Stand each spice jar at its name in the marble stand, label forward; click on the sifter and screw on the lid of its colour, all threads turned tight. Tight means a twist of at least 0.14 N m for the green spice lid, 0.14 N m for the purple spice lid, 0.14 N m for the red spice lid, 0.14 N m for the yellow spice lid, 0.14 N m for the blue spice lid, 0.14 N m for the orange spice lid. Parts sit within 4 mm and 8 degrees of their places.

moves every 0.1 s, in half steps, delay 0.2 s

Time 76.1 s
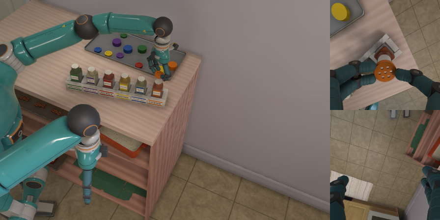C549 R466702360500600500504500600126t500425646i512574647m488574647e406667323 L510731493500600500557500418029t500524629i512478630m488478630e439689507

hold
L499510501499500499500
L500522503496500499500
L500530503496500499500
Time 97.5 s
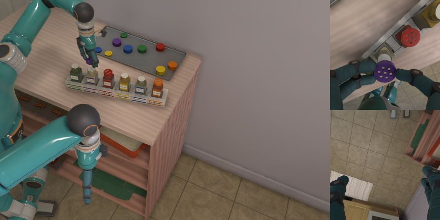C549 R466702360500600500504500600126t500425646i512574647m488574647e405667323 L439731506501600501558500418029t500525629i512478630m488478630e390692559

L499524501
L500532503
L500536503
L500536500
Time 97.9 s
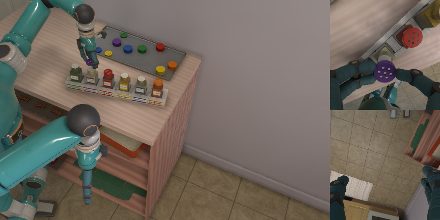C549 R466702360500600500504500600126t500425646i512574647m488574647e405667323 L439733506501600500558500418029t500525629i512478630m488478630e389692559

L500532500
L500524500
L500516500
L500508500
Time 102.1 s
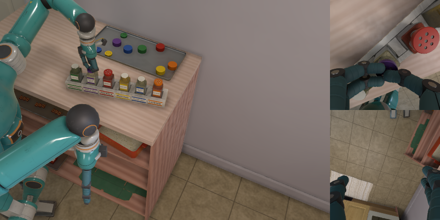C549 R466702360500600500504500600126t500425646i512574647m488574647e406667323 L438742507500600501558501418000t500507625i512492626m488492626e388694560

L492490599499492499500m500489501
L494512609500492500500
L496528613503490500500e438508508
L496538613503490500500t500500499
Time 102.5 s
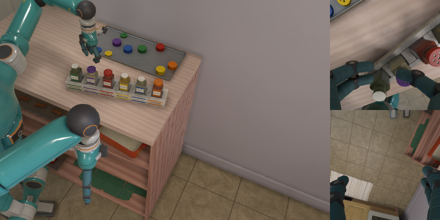C549 R466702360500600500504500600126t500425646i512574647m488574647e405667323 L437737523500600500561500421037t500528630i512474630m488474630e376694562

L494542615500490500500
L493546613500490500500
L494550606501492499500
L494552595501492499500e486506501
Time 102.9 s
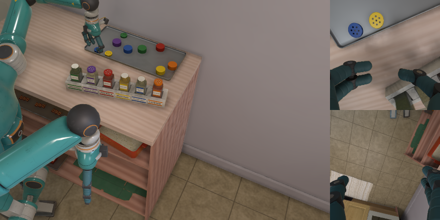C549 R466702360500600500504500600126t500425646i512574647m488574647e405667323 L436745548499600500567501426040t500529630i512472630m488472630e364695563

L497546565
L500538535503498500500
L501520514503498500500
L500506503
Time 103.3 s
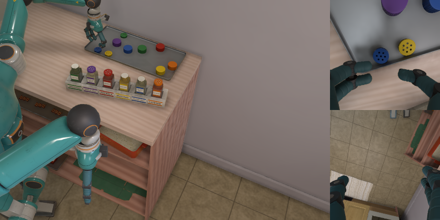C549 R466702360500600500504500600126t500425646i512574647m488574647e405667323 L434755568500600500571500429040t500529629i512472630m488472630e360695563

hold
hold
hold
L500512500
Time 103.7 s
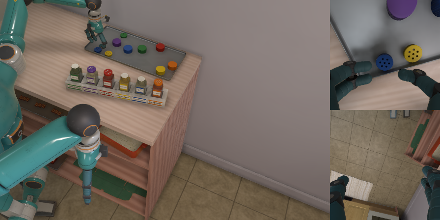C549 R466702360500600500504500600126t500425646i512574647m488574647e405667323 L434758570500600501571501430040t500529629i512472630m488472630e360695563

L499524499
L501534499
L500540500
L500536500
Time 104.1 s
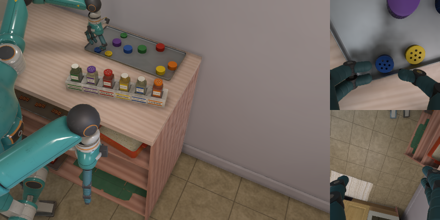C549 R466702360500600500504500600126t500425646i512574647m488574647e405667323 L434762570500600501571501430040t500529629i512472630m488472630e360695563

L500526500
L500512500
L499506499
hold
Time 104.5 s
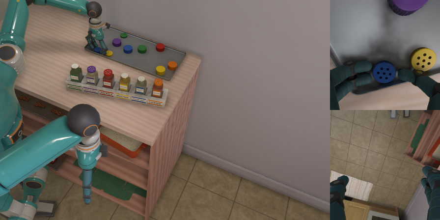C549 R466702360500600500504500600126t500425646i512574647m488574647e405667323 L434768570500600501571501430040t500529629i512472630m488472630e362695563

hold
Lt500495501i500504501m500504501
hold
Lt500495500i500505500m500504500
L499504499i500505500m500505500
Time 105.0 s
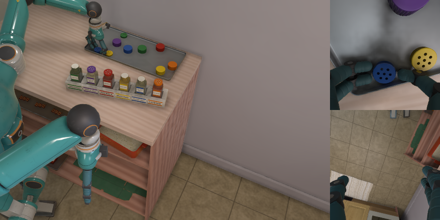C549 R466702360500600500504500600126t500425646i512574647m488574647e405667323 L434768570500600501572501430037t500527630i512473630m488473630e361695563

Lt500503500i500505500m500505500
Lt500501499i500501500m500501500
Lt500497498i500502499m500502499
Lt500492497i500504498m500504498
Lt500492497i500505498
Lt500491497i500507498m500507498
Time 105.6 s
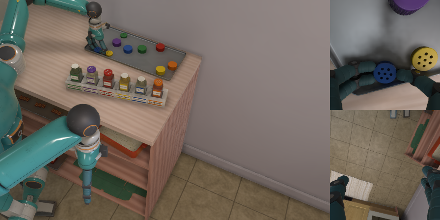C549 R466702360500600500504500600126t500425646i512574647m488574647e405667323 L434768570500600501571501430031t500526629i512478630m488477630e361695563

hold
hold
L501480496t500493498m500506498
L508456488t500494498i500506498
L526444466500502500500t500497500i500504499m500503500
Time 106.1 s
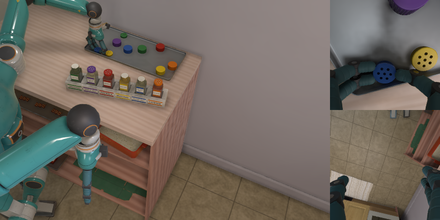C549 R466702360500600500504500600126t500425646i512574647m488574647e405667323 L434768570500600501571501430029t500524628i512478630m488478630e362695563

L545444443499504501500t500498500i500503499m500502500
L559450424499506501500
L568456415500506500500
L570462410500506500500
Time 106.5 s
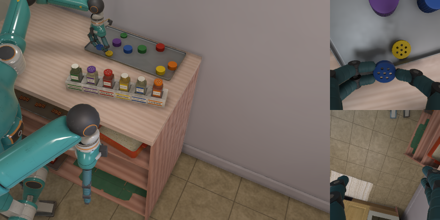C549 R466702360500600500504500600126t500425646i512574647m488574647e405667323 L440757563500600501570501429030t500525630i512478630m488477630e366695563

L573464407500508500500
L574464405500508500500
L574464405499506499500e596494467
L574464405499506499500
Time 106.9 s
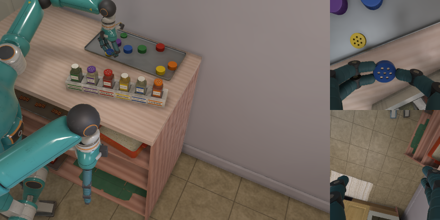C549 R466702360500600500504500600126t500425646i512574647m488574647e405667323 L455748543500600501566501425030t500525630i512478630m488477631e384696561

L573464404500508500500
L573466404500508500500
L574464405500506500500
L572466408500506500500e581484422
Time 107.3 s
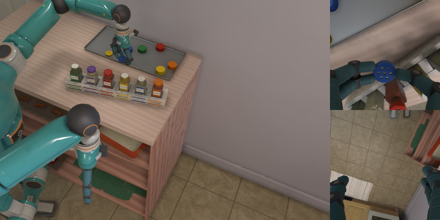C549 R466702360500600500504500600126t500425646i512574647m488574647e405667323 L472740522500600501562501422030t500525630i512478630m488477631e406695552

L565470416499506499500
L549476436500504497500
L534484458501504499500
L518492481500502500500
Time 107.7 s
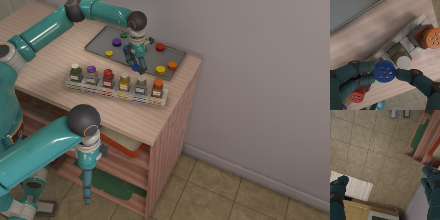C549 R467702360500600500504500600126t500425646i512574647m488574647e406667323 L488733502499600500559501419030t500525630i512478630m488477631e424692536

hold
hold
hold
hold
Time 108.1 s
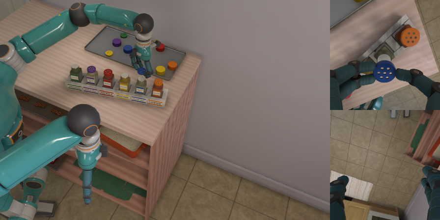C549 R467702360500600500504500600126t500425646i512574647m488574647e406667323 L493731496499600500557501418030t500525630i512478630m488477631e429691529

L499512501
L499522501
L499532501
L500538500
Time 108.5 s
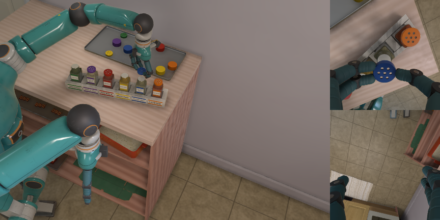C549 R466702360500600500504500600126t500425646i512574647m488574647e406667323 L492732496499600500557500418030t500525630i512478630m488477631e429692530

L500536500
L500532500
L500522500
L500516500
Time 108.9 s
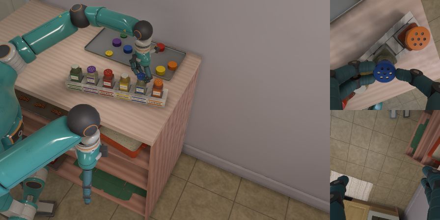C549 R467702360500600500504500600126t500425646i512574647m488574647e406667323 L492739496499600500557500418030t500525630i512478630m488477631e428695531

hold
hold
Lt500496498m500503498
Lt500497499m500503499
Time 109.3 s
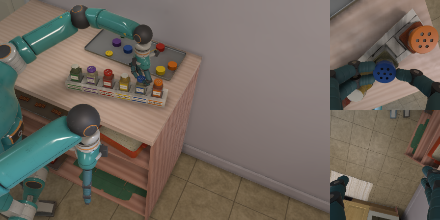C549 R466702360500600500504500600126t500425646i512574647m488574647e405667323 L492743496499600500557500418030t500525629i512478630m488478630e428696532

Lt500498499i500502499m500502499
L500498500t500499500i500501500m500501500
L501496501t500501500i500499500m500499500
L500492500t500502500i500498500m500497500
L500490500t500503500i500496500m500496500
L500484500t500503500m500496500
L500482500i500497500
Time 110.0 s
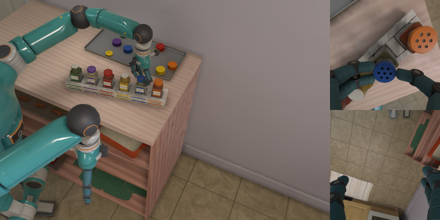C549 R467702360500600500504500600126t500425646i512574647m488574647e406667323 L492742496499600500557500418033t500526630i512477631m488476630e428696532

L500488500
hold
hold
Lt500494500i500504500m500504500
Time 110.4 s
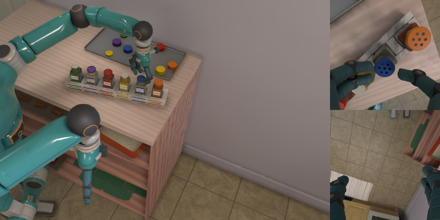C549 R466702360500600500504500600126t500425646i512574647m488574647e406667323 L492739496499600500557500418039t500529630i512473631m488473630e428695532

L500502500t500486500i500512500m500512500
L500504500i500512500m500512500
Lt500491500i500511500m500512500
L499504501t500495500i500505500m500505500
Lt500505499i500502499m500501499
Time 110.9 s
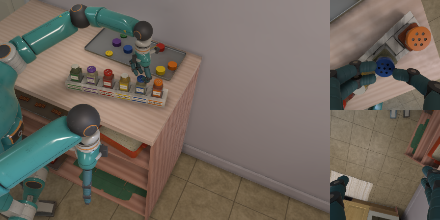C549 R466702360500600500504500600126t500425646i512574647m488574647e406667323 L492739496499600500557500418020t500518630i512481631m488481631e428695532

L500502500t500497496i500508497m500507497
L500502500t500498500i500501500m500502500
L500506500t500493497i500505498m500506498
L500508500t500499502i500498502m500498502
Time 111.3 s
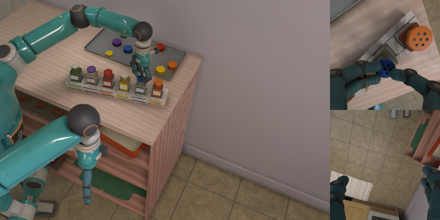C549 R466702360500600500504500600126t500425646i512574647m488574647e406667323 L492740496499600500557500418013t500517629i512487630m488487630e428695532

L500510500i500498501m500498501
L500512500
L500518500
L499524501500500500500t500502502i500497502m500497502
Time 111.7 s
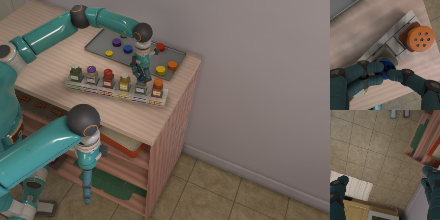C549 R466702360500600500504500600126t500425646i512574647m488574647e406667323 L492741496500600500557500418005t500512628i512490629m488490629e428695532

L500528503t500503503i500497503
L500530503i500496503m500497503
Lt500504504i500496504m500496504
L500530503i500495505
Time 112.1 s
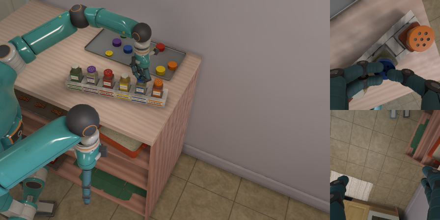C549 R466702360500600500504500600126t500425646i512574647m488574647e406667323 L492741496501600499557499418005t500512627i512490628m488489628e428696533

Lm500495505
Lt500505504i500494505
L500526503t500510505i500489506m500489506
L500506503t500521504i500478505m500478505
L496484507t500529503i500470504m500470504
L479470535501494501500t500527502i500471502m500472502
L460466564500490500500t500509499i500488499m500490499
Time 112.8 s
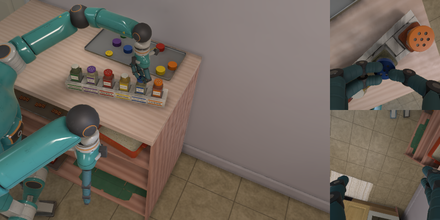C549 R466702360500600500504500600126t500425646i512574647m488574647e406667323 L492741496500600500557500418016t500518629i512485630m488484630e428696532

L447488584499486499500t500495499i500504498m500504498e437490565
L440516594500484500500t500491499i500510498m500509498e426500571
L436534599500484500500t500493499e419508570
L436542601500484500500e413510564
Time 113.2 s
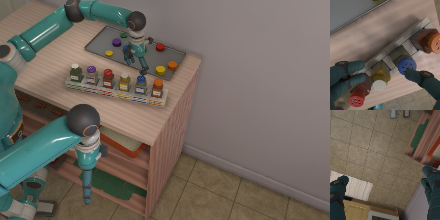C549 R466702360500600500504500600126t500425646i512574647m488574647e405667323 L484736509500600500563500422058t500538630i512462632m488463632e419693541

L436542601500482500500t500499500m500502500
L436542601501482501500t500499500
L436544601500484503500
L436542601499484501500
